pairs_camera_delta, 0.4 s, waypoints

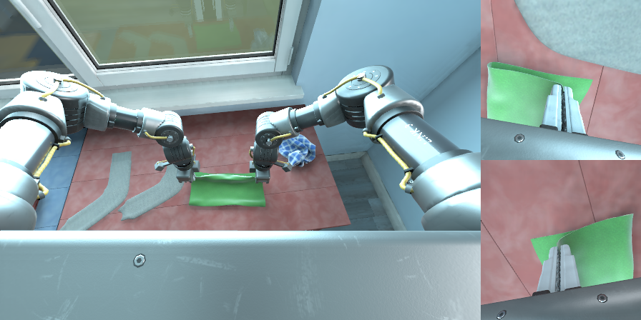R 78 71 787, 0 48 88, -1 88 -48, 3. L -193 69 788, 0 48 88, 0 -88 48, 3. Base. Head 0 61. Camera 1549, 0 -48 -88

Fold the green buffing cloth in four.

R: position x=+0 y=-9 z=+29 rotation rx=+0.3 ry=-0.1 rz=+0.1 grip=-1 | L: position x=+0 y=-9 z=+29 rotation rx=+0.3 ry=+0.0 rz=+0.0 grip=-1 | base forward=+0 left=+0 turn_left=+0.0 | head pan=-0.1 tilt=+0.0
